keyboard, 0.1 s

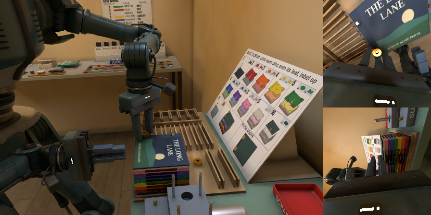R -112 313 481, 100 -1 7, 1 99 -11, 8. L -63 313 577, 0 100 -1, -64 0 -77, 32. Base. Camera 421, -2 39 92, 100 5 0

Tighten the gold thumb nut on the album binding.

L> q12
